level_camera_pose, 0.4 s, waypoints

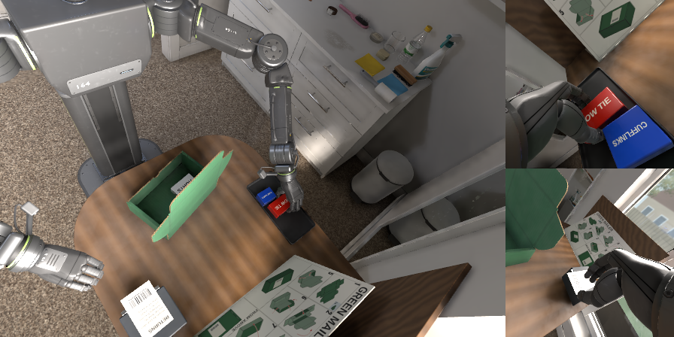R -202 697 107, 25 97 -6, 94 -26 -21, 24, tips 13 21 104, 17 57 105, 4 57 105, -10 58 102, -23 60 92. L 303 865 365, 4 100 -4, -61 6 79, 45, tips 13 -8 105, 17 -66 106, 4 -66 105, -11 -66 102, -23 -63 91. Base. Camera 888, 19 86 48, 98 -22 0
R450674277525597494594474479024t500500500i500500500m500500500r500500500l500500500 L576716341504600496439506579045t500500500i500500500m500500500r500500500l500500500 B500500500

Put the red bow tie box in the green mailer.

R449674277525597494594474479024 L576710341504600496439506579030t499487499i500507499m500504499r500502500
